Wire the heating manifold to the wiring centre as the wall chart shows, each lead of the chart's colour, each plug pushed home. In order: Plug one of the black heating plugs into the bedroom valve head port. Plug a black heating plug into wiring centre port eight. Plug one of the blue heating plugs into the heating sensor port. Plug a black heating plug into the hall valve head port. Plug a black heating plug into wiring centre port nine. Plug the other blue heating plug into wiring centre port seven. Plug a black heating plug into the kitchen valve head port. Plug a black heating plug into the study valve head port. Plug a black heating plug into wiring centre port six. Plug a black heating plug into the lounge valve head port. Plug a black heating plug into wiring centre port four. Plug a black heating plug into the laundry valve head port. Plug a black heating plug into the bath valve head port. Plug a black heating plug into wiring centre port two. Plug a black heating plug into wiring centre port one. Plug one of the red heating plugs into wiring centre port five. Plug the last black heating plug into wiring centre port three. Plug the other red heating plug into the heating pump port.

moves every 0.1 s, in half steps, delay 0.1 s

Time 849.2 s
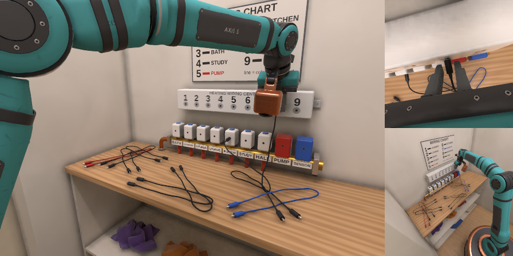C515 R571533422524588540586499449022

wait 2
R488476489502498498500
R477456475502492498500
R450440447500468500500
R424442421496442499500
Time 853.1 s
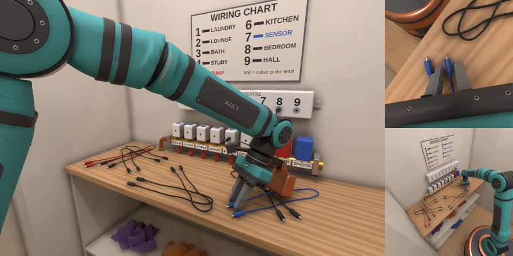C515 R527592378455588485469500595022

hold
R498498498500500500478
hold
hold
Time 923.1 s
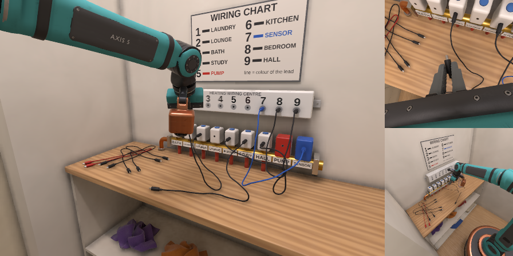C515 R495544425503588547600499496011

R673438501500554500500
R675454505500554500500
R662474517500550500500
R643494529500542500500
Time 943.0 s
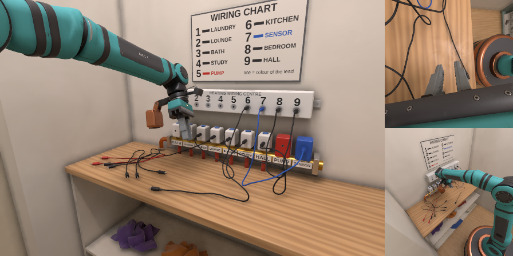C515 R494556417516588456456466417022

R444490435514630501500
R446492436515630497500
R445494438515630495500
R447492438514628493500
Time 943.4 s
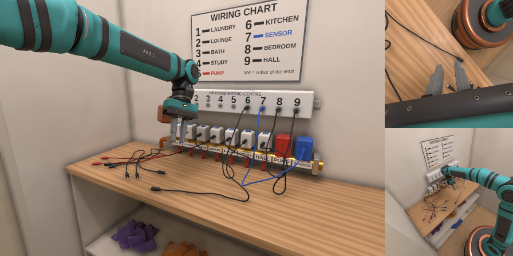C515 R486555407486592462413471460022

R449494440512628490500
R452498443508628489500
R456502446504628489500
R460508449500626490500
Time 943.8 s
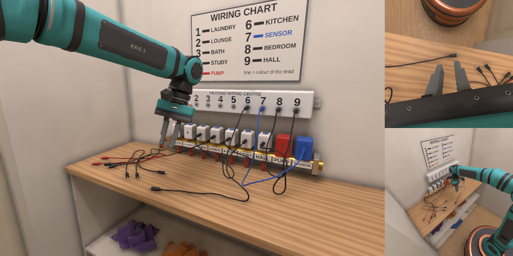C515 R479555400473594481404475514022

R463512453494624491500
R469520461489624494500
R475530472484622499500
R486544489478618510500
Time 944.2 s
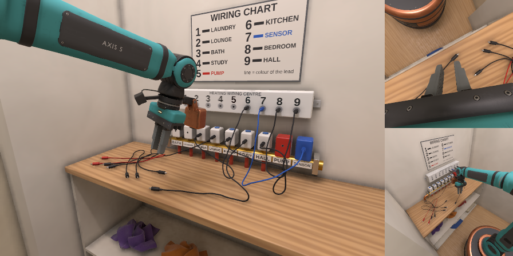C515 R473556391472596501438481576022

R496560509473614521500
R507576534471602533500
R516590552474588538500
R519588555481564535500
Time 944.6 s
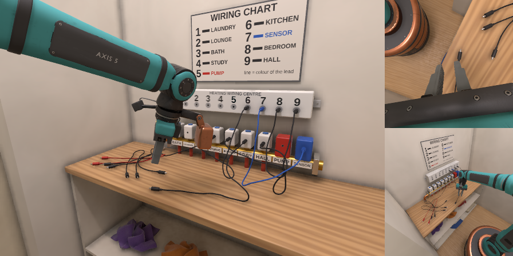C515 R471564392467594508494490599022

R519578547489540524500
R512554531495520513500
hold
R501512506500504502500
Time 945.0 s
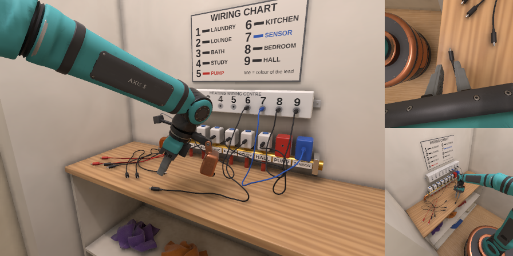C515 R474576399455589511522499598022

R500502502
hold
hold
R481516502
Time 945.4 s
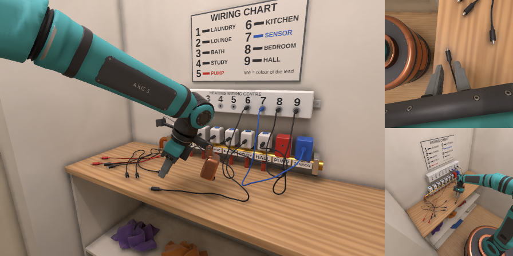C515 R475579400454588511524500597022

R464534507500502500500
R456550507
R460558506
R475554503
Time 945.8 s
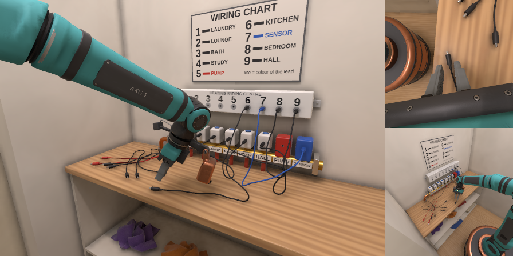C515 R471583401454588512525500597022

R485548501
R494534501
R496524499
hold
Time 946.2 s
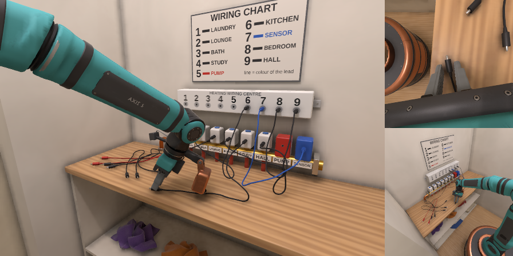C515 R468591402454588512525500597022

hold
hold
hold
R498498500500500500478
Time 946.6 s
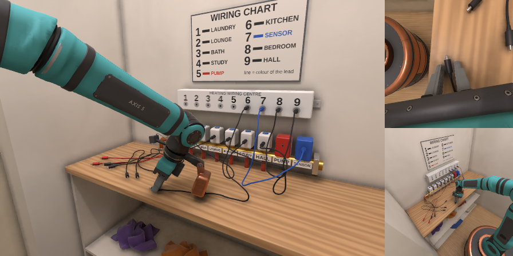C515 R468592402454588512525500597022

hold
hold
hold
R500494500
R500476500500502498500
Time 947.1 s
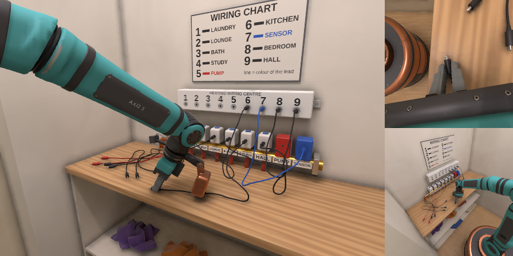C515 R468593402454588512525500597012

R503452505500508498500
R517416518501524496500
R532388535499544496500
R552370556499568496500
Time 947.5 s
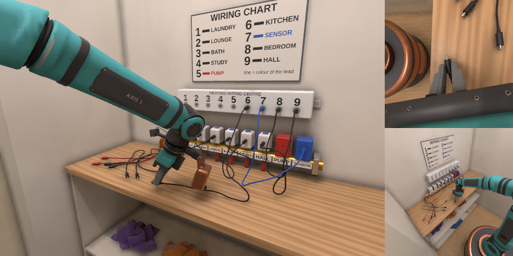C515 R470585403456589515531500595012

R567366571497588495500
R582368580499602496500
R591372582498610498500
R600378582500614500500
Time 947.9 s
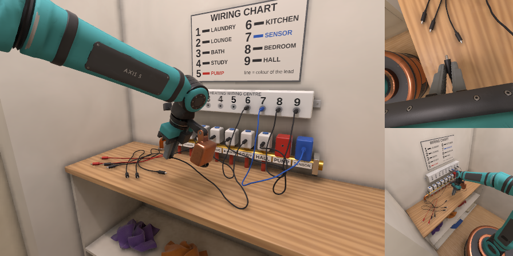C515 R480566413468590530569500573012

R606382579502616502500
R611388576504616503500
R614390572505616503500
R616392573507616504500
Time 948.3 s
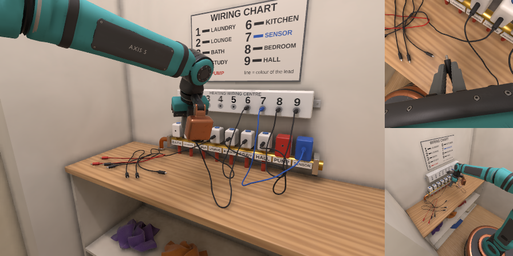C515 R496549425490590542598501521012

R617398575508612502500
R610418580506598501500
R598444579506578501500
R575470573504552499500
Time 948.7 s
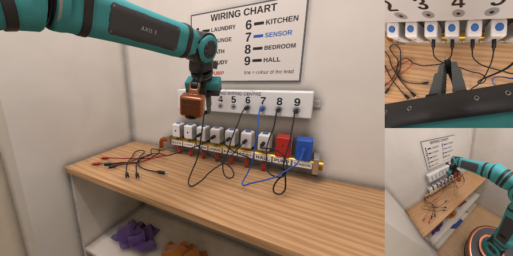C515 R514535436513589543594503466012

R553490560504530499500
R529498539502514498500
R514500519
hold
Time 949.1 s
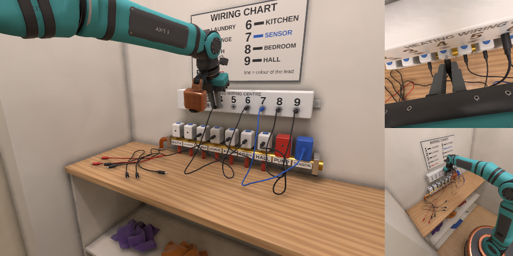C515 R522533445521588542586504450012

hold
R498498500
hold
hold
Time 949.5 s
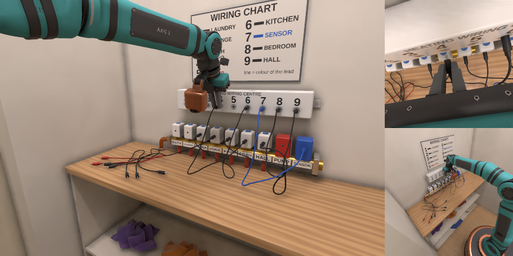C515 R523533446521588542586504449012

hold
hold
hold
hold
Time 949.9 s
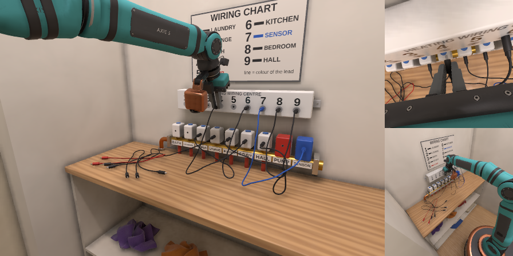C515 R523533446521588542586504449012

hold
hold
R498496500
R499496504
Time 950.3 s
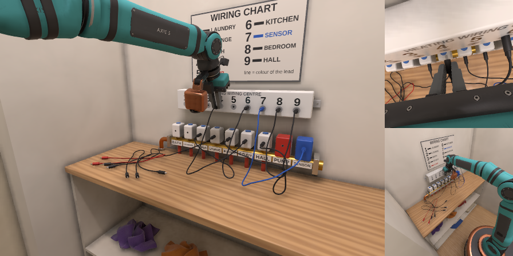C515 R523533446521588542586504449012

R502496509
R504496511502500498500
R506498511
R506498511
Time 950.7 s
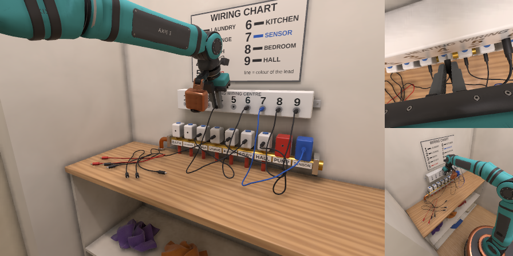C515 R523533447521588542586504449012

R504498511
R504498511
R505498513
R505498513
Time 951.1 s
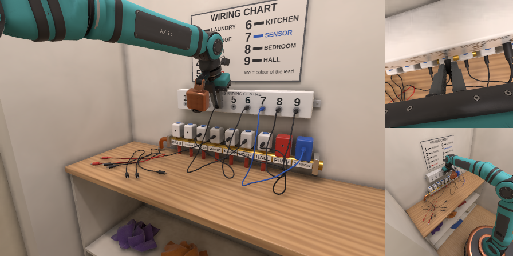C515 R524533448521588543586504450012

R507498514
R505498513
hold
R501498504
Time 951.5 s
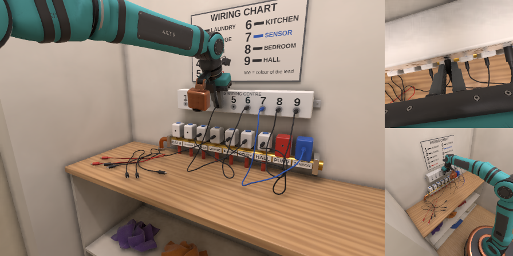C515 R525533450521588542586504450012

R498498500
hold
hold
hold
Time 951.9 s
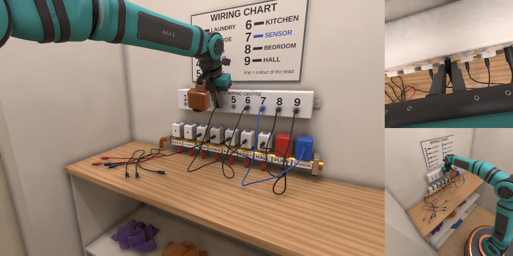C515 R525533450521588543586504449012

R498496500500500500500
hold
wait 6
R498496498500500500510
hold
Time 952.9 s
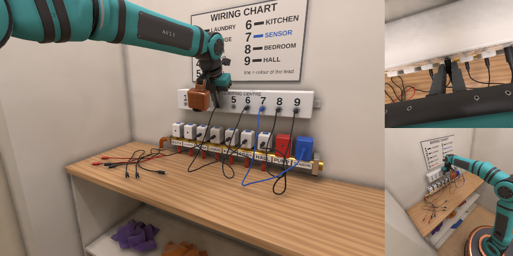C515 R525533450521588542586504449012

hold
hold
R496498499
hold
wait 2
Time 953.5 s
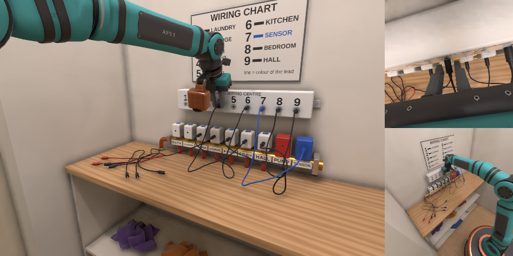C515 R525533450521588542586504449022

R490476488500498498500
R480458478500490500500
R453442462498466502500
R424440452493438503500
R402460451489410504500
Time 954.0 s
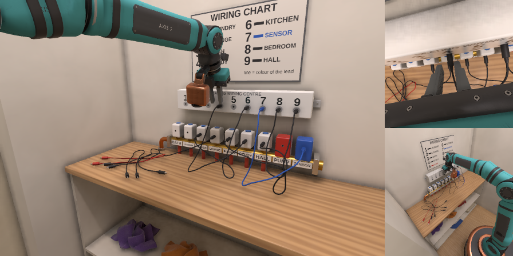C515 R521528447517588543590504457022

R390482457487392503500
R387502464485382503500
R388516471485378503500
R387524473485378501500
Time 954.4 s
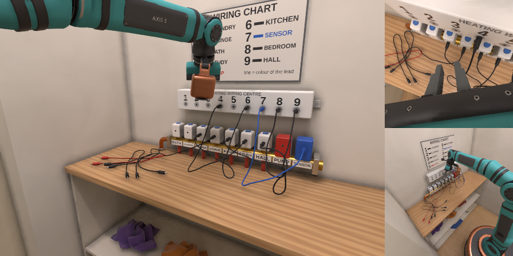C515 R506525440494591540600503508022

R387528473486378499500
R390530471485378495500
R391530473487376493500
R393532474487376491500
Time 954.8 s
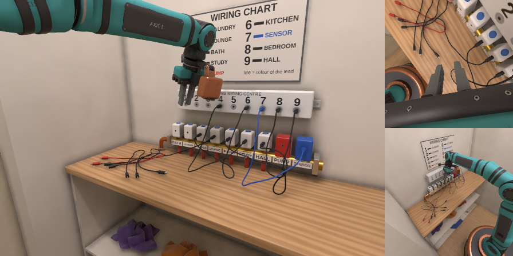C515 R492529437476594525581505559022

R395534474490376490500
R397536475494378489500
R399538477496378489500
R402544478500378492500
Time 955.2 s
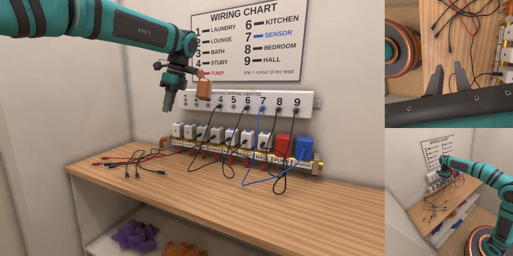C515 R476534434473596502529506595022

R408548481499378496500
R413554484500380500500
R419558487500380502500
R426562491498380508500
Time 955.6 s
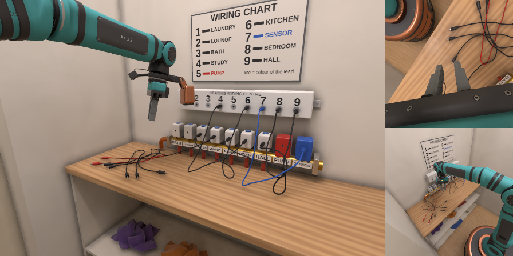C515 R461542431481597485460507591022

R434568495496380511500
R440574502491380514500
R449580508485382515500
R454586513479382514500
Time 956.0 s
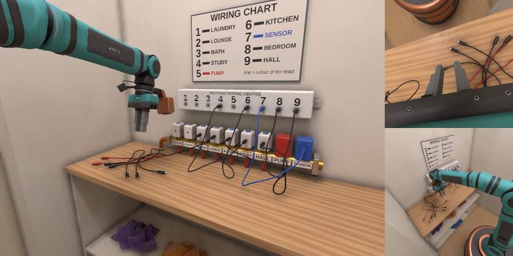C515 R451553430490596473413505549022

R462590517475386511500
R470596516474394509500
R477596512476408505500
R487588501483432503500
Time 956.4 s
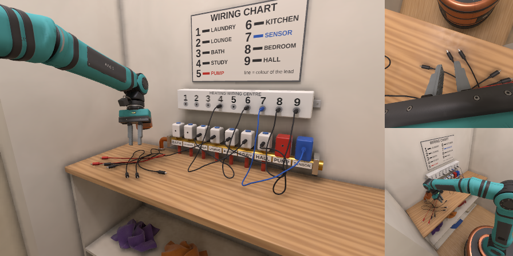C515 R445567433505591459400502492022

R495572493490456500500
R500546490
hold
hold
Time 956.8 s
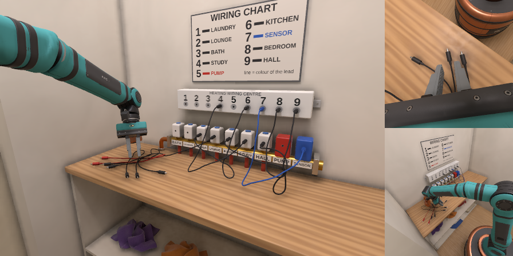C515 R444578433515588456405500468022

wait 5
R502498498
hold
hold
R508516483
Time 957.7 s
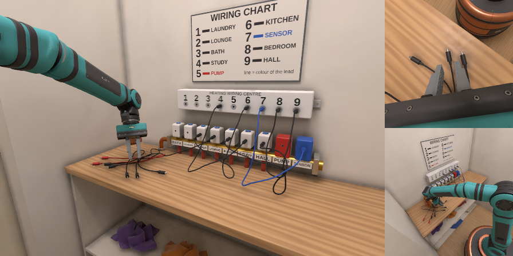C515 R444579433515588456405500468022

R512534470
R514552462500498500500
R514558464
R509554475
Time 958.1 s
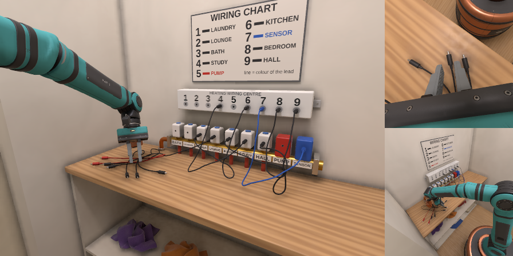C515 R446583430515588456405500468022

R505548487
R502536492
R500524498
R500512498
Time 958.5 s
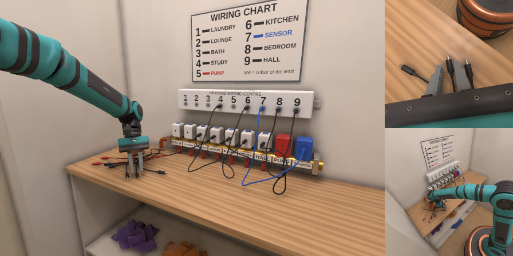C515 R446591427516588456406500467022

hold
hold
hold
R500498498500500500478
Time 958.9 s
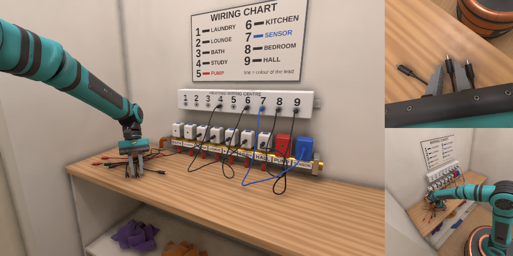C515 R447592427516588456406500467022

hold
hold
hold
R500494498
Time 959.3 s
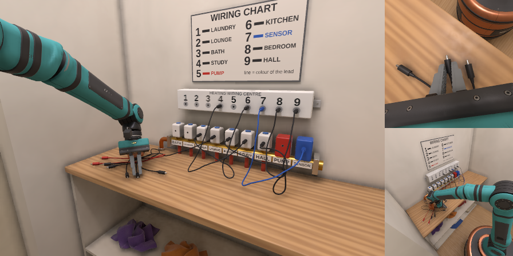C515 R447592427516588456406500467011

R502472500500496500500
R507446504500486502500
R523422515499458504500
R541410529496426507500
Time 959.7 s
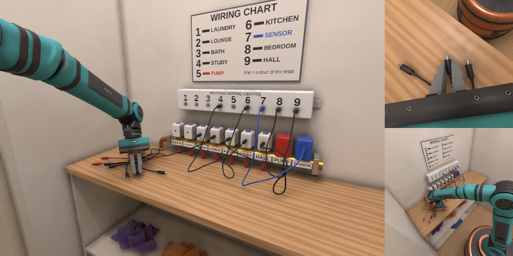C515 R447590427516588456406500465011

R557414540494398507500
R566422548493382507500
R569432551491376506500
R571440551489372504500
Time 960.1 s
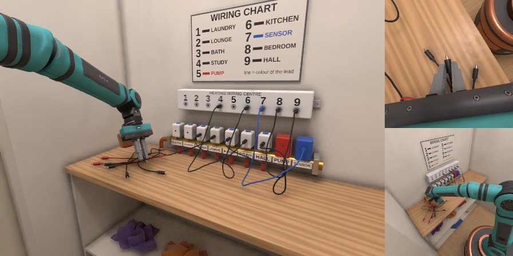C515 R454577432530588465430495429011

R571442551489372502500
R571444551490372500500
R571448553490372498500
R573452554490372498500
